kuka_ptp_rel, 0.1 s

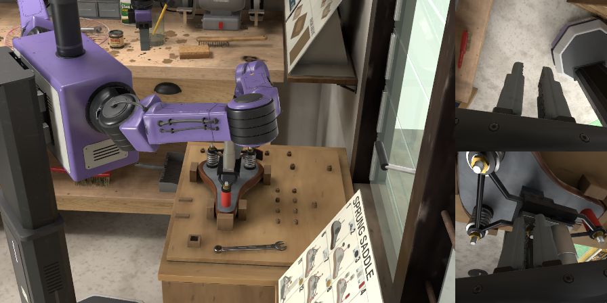R joints 118 59 60 123 81 101 34, 371 -207 939, -24 4 -97, -15 -99 0, 12. L joints 151 77 43 118 67 118 -28, 412 348 1036, 0 0 -100, -42 -91 0, 21. Torso joints 723. Base. Camera -404 -1330 1793, 47 70 -53, 83 -56 1

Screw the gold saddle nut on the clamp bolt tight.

R: PTP_REL {A1 -0.04, A2 -0.04, A3 0.00, A4 -0.14, A5 0.14, A6 0.07, A7 -0.17}
R: GRIP(26.9)
